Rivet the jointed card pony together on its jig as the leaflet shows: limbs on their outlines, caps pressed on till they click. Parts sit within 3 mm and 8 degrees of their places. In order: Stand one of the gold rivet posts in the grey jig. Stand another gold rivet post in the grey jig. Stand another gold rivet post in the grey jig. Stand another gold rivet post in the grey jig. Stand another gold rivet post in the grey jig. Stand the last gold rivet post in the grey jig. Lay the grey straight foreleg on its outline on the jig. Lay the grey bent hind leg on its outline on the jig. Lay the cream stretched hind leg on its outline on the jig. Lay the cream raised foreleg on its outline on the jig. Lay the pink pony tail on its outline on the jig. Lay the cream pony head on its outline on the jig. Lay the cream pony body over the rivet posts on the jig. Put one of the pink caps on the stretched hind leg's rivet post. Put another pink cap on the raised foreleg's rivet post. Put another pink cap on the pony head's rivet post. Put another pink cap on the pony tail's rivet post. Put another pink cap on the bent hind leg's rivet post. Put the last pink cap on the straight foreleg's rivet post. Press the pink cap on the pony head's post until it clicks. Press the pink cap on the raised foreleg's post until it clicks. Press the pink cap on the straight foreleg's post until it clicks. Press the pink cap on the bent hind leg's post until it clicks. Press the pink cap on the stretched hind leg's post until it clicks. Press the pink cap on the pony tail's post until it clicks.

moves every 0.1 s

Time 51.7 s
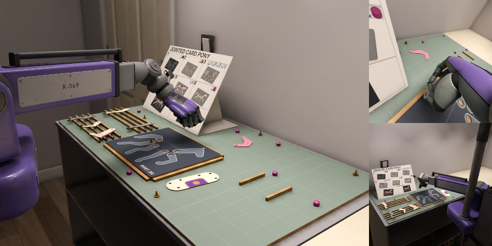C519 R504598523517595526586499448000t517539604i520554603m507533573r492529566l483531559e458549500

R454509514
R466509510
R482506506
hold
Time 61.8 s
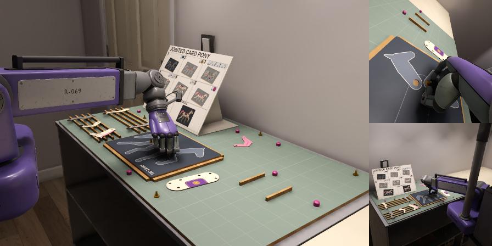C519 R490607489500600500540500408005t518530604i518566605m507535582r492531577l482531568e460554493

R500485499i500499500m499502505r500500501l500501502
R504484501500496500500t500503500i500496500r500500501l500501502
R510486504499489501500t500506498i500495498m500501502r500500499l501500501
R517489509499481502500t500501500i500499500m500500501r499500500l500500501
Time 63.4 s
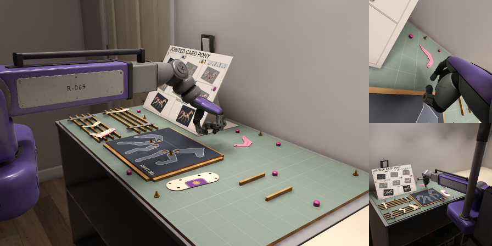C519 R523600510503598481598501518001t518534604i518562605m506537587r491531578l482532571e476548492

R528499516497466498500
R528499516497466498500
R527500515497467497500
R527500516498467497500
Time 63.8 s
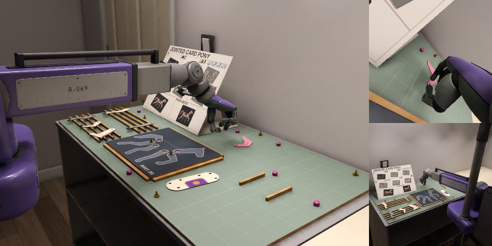C519 R534600516514597480582501558001t518534604i518562605m506537587r491531578l482532571e486548491

R527500516498467497500
R528499516498466497500
R528499515498465496500
R528499515499466496500
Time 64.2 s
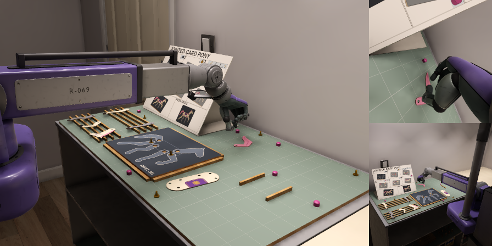C519 R544600523526595485549501587001t518534604i518562605m506537587r491531578l482532571e499549489

R527499515500466496500
R527500515500466496500
R528500514500466495500
R528501514501467496500
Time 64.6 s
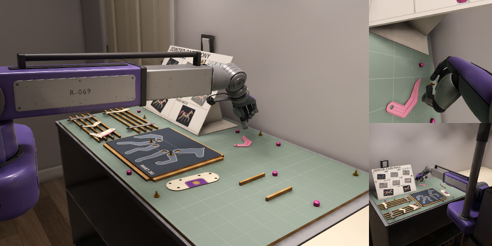C519 R555600529535593497508501600001t518533604i518562605m506537587r491531578l482532571e515550489

R528501514501467496500
R527503514502467496500
R527504514502468496500
R524504512502472497500
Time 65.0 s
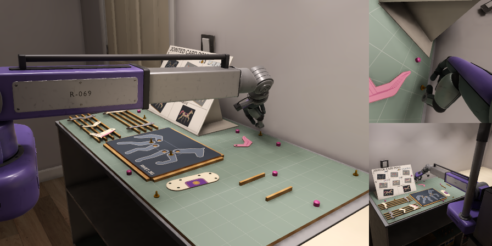C519 R565601536538591513467500594001t518533604i518562605m506537587r491531578l482532571e534552491

R519504509502478498500
R511502505501486498500
R505500502501493499500
hold
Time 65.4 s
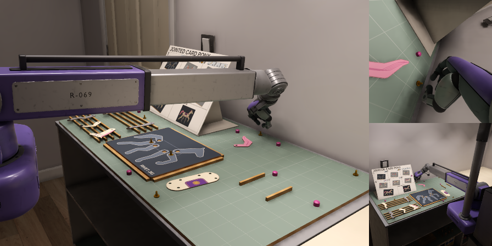C519 R569603538537591521451500587001t518533604i518562605m506537587r491531578l482532571e545553493

hold
hold
R500509499
R500518499
R500520499
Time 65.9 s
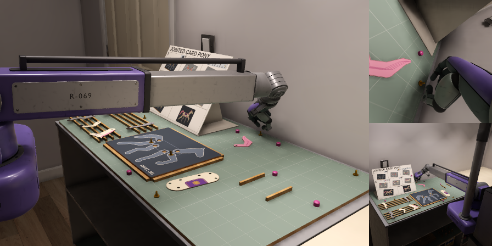C519 R570606538537591521451500587001t518533604i518562605m506537587r491531578l482532571e546556493

R499515499
R499507498
hold
hold
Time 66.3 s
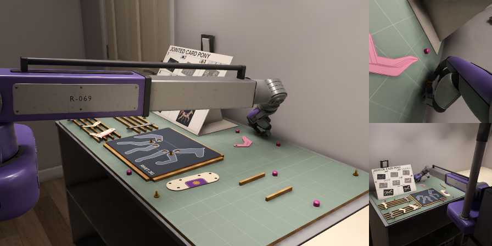C519 R569610538537591521451500587001t518533604i518562605m506537587r491531578l482532571e546560493

R499499499t499504499i500497499
Rt500505500i501495499
hold
Ri501496499
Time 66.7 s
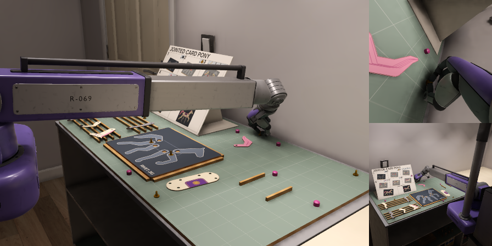C519 R569610538537591521451500587000t518538604i519557604m506537587r491531578l482532571e546560493

Rt500502500i501496499
Ri501496499
Rt500499498i500499499m500499499r500500499l501500500
Rt501501497i500498498m500498496r500499496l501499497
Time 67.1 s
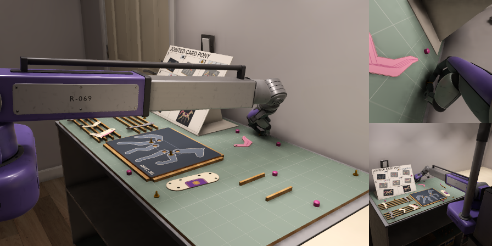C519 R569610538537591521451500587000t518538604i520555603m506536586r491531578l482532570e546560493

R500498499l502499496
R500496499t500504499i500497499m500498496r500499496l502499496
Rm500498496r500499496l502499496
Rm500498496r500499496l501500496
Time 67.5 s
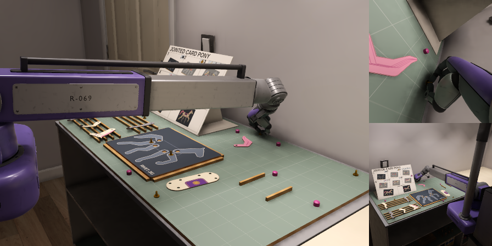C519 R570609538537591521451500587000t518539603i519555603m506533581r492530573l483530564e546560493

R499498499i501496498m500499496r500499496l501500497
Rt501504498m500499496r500499496l501500498
Rm500499496r500499496l500500498
R500497499m500500497r500499496
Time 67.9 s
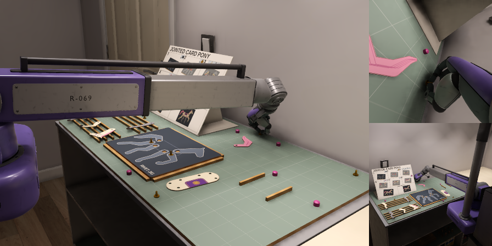C519 R569609538537591521451500587000t518539604i520554603m506532576r492529569l483530561e546559493

R499490498
R498481497m500501498r500500497l501501499
R490470493500498500500
R481466488500496500500
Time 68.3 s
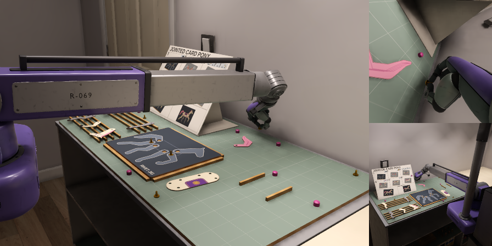C519 R568602537537591521450500587000t518539604i520554603m507533574r492529567l483531559e545554492

R465473479500493500500
R451486471500490500500
R442496466500488500500m500500499r500501498
R441499466500487501500
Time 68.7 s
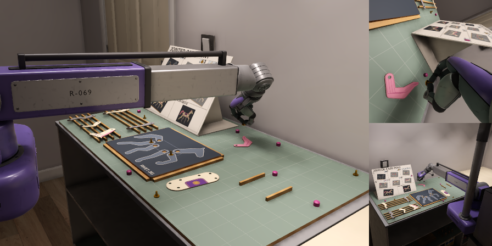C519 R550597527534590526440500580000t518539604i520554603m507533573r492529567l483531559e532548483

R441500465499488501500
R441500465499488501500
R441499466500488501500
R441499466500487501500
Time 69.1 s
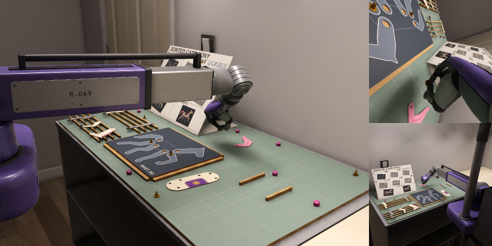C519 R528597515530590531428500569000t518539604i520554603m507533573r492529566l483531559e515548472

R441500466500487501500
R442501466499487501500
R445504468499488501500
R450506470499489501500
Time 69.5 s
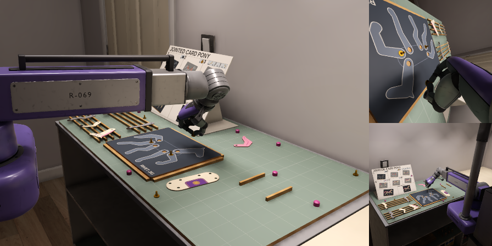C519 R507597503525590535418500557000t518539604i520554603m507533573r492529566l483531559e499548462

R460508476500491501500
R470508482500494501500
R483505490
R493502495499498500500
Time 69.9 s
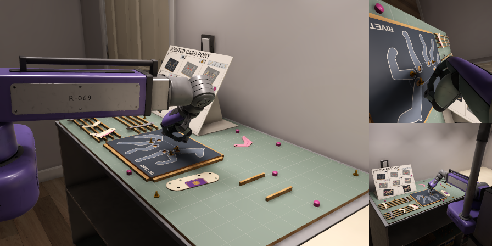C519 R497600497522590537414500552000t518541603i520552602m507533573r492529566l483531559e489551456

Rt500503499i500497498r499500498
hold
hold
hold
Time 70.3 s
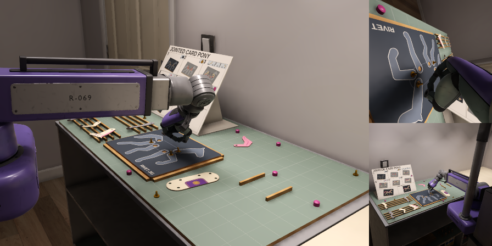C519 R497600497522591536414500551000t518541603i520552602m507533573r492529566l483531559e489551456

R500499499497503502500
R500499499493507505500t500501499i500499499m500500502r500500499l500500502
R500498500488512509500t500496502i499506502m500502505r500500504l500501504
R501498500485515512500t499492501i498511503m500502508r500501506l500500506
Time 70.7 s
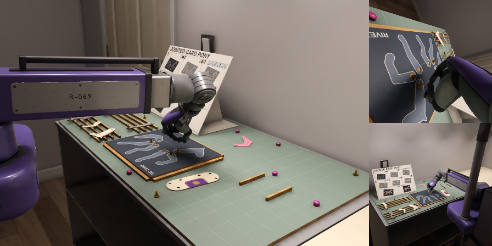C519 R497600497518595525420500559000t518539604i519556603m507534576r492529569l483532561e490550458

R501498500483517514500t499491501i498511503m500503511l500501510
R502499500484517514500t500493500m500501507r500501503
R502499500487515513500m500501505r499501503l500501505
R501499499491511510500r499501503
